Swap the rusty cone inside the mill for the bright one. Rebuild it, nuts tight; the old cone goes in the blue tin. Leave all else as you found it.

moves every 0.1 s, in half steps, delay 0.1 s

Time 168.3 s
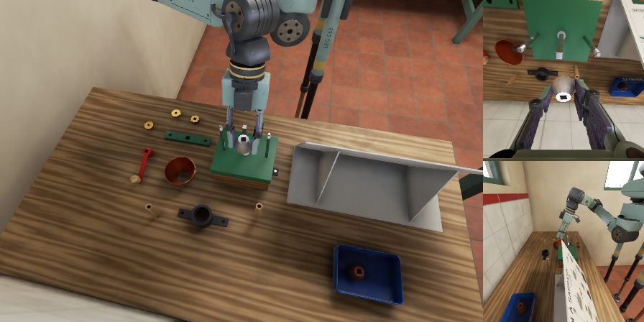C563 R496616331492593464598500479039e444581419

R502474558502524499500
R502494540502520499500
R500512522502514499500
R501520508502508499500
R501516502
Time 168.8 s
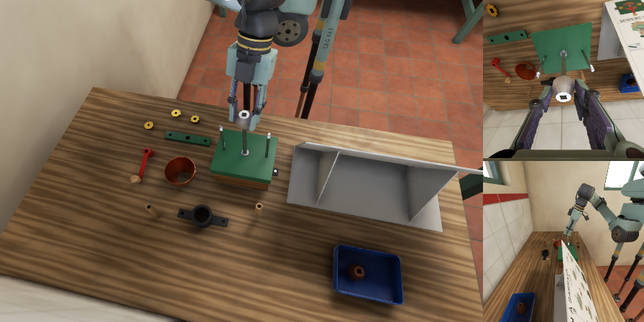C563 R496615340486593466593500463039e445578426

R500508500
hold
R500500500
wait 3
R500500500
R500502500499500498500
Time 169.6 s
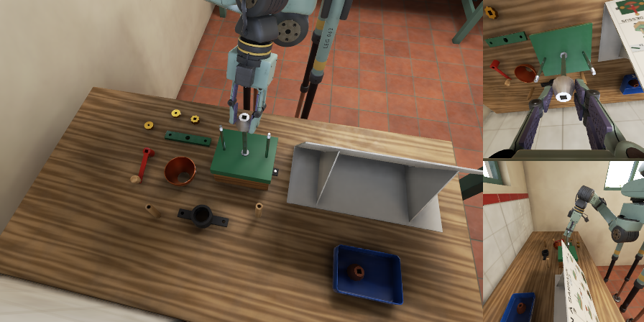C563 R496617340486593467593500463039e444579425

R500504500
R500506500
R500506500
R500506500
R500506500
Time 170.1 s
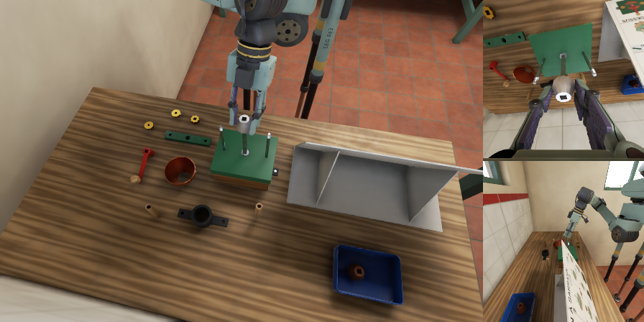C563 R496619340487593466593499463039e444580426

R500504500
hold
hold
R500510500e502498504
R500524500e500502504
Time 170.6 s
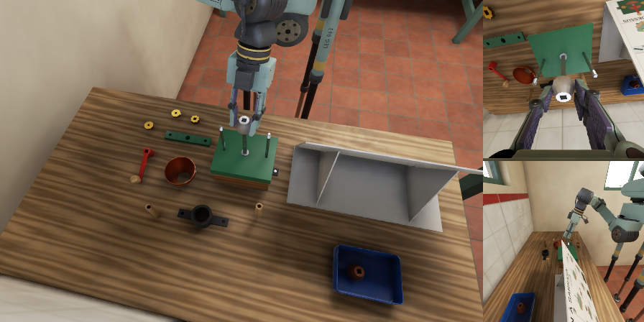C563 R496620340487593466593499463039e444580426

R501536502
R501546502
R500550500
R500550500
R501550502e494518500
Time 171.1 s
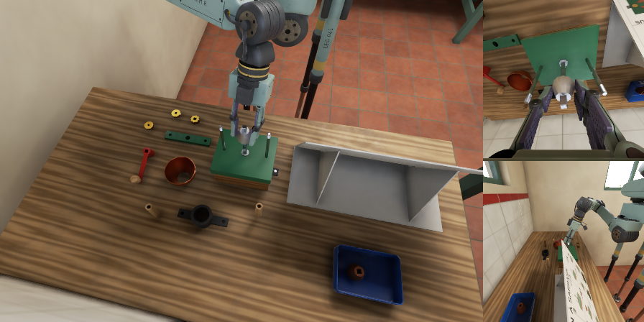C563 R496633340487593466593499463039e442585426

R501548502e496512502
R500548500
R500548500
R500540500
R501530502
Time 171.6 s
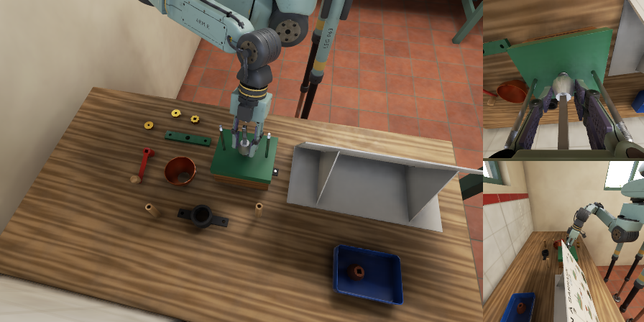C563 R496646340487593466593499463039e440590425

R501520502
R500512500
hold
R500502500500500500512
hold
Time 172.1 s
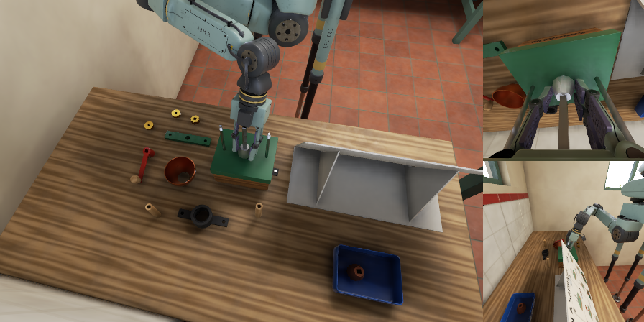C563 R496649340487593466593499463039e440591425

hold
hold
hold
hold
R500484500
R500466500e506480504
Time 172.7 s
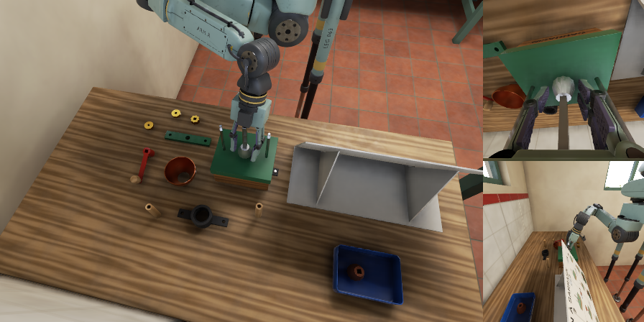C563 R496649340487593466593499463051e440591425

R500446500e508472508
R500430500e509472507
R500424500e509472505
R500422500e510472502
R500424500e511472500
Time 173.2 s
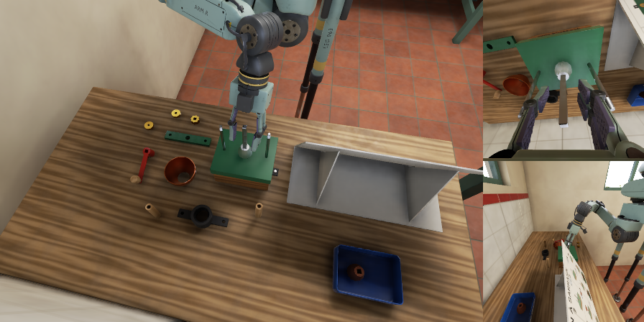C563 R496632340487593466593499463051e443583426

R500428500e510474498
R499440498500498500500e507480497
R498458496500494500500e505490496
R492476490504482500500e497508493
R486490482506470500521e491524484
